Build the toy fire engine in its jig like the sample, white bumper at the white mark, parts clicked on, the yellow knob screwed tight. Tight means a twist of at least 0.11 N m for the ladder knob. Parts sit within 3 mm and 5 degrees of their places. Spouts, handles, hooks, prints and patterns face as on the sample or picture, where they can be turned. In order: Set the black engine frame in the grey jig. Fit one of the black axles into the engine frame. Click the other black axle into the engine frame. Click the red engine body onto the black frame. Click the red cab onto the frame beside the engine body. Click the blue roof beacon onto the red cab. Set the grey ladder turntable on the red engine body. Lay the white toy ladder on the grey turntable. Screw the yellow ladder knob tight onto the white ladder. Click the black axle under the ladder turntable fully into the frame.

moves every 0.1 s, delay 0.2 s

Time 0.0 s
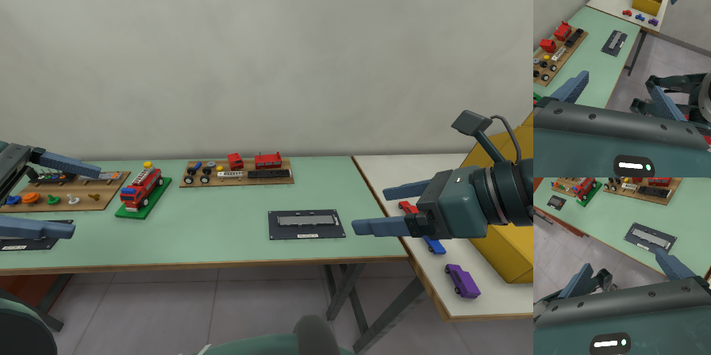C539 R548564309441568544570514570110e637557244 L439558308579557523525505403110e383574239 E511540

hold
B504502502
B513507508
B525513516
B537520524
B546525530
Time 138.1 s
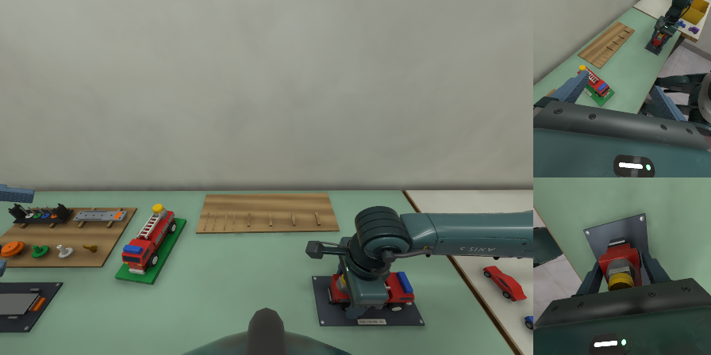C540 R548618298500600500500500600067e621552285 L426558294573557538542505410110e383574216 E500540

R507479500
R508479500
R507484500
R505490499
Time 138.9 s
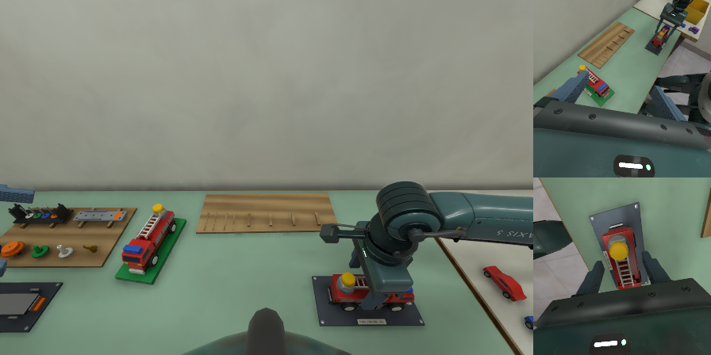C540 R552606297500600500500500600067e625546282 L426558294573557538542505410110e383574216 E500540

R500500500500500500460
R500500500500500500460
R500501500500500500460
R500501500500500500460
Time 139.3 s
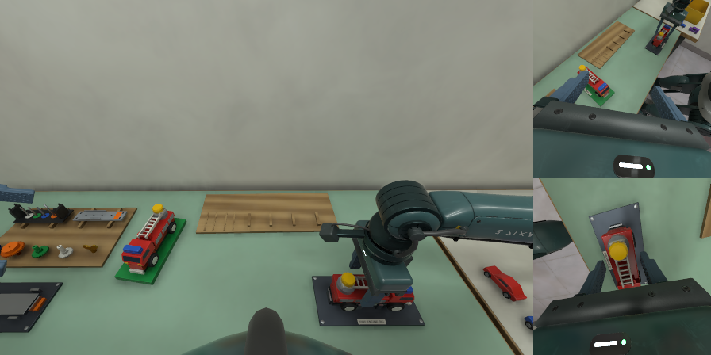C540 R552606297500600500500500600052e625546282 L426558294573557538542505410110e383574216 E500540

R500500500500500500462
R500500500
hold
hold
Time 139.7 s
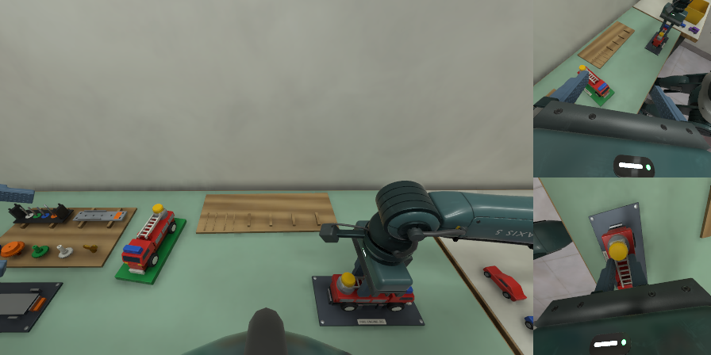C540 R552607297500600500500500600021e625546282 L426558294573557538542505410110e383574216 E500540

hold
R500503500
R500507500
R500510500
R500513500
R500514500
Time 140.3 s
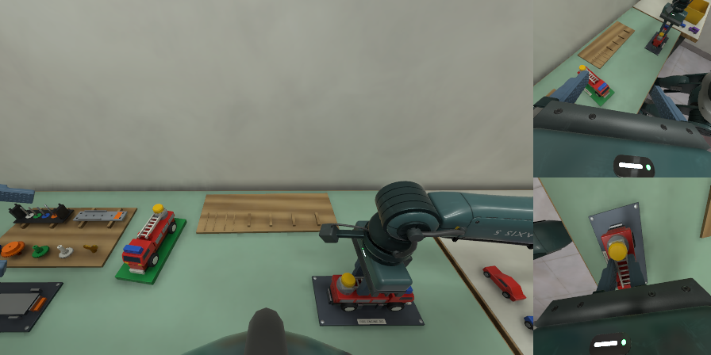C539 R552607298501600500500500600021e625547282 L426558294573557538542505410110e383574216 E500540

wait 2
R501510500
R501507500
R500504500
R500501500500500500513
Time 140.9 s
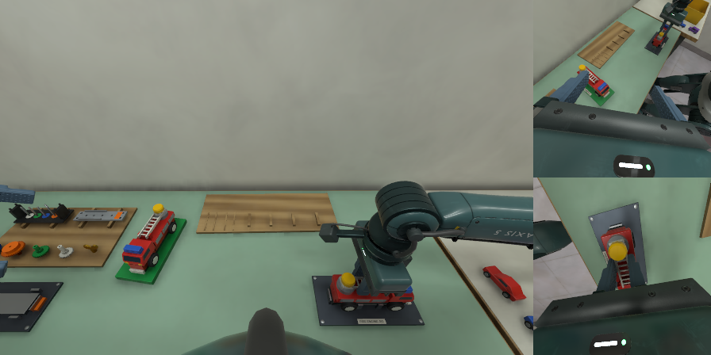C539 R552607298500600500500500600021e625547282 L426558294573557538542505410110e383574216 E500540

hold
hold
R500500500
hold
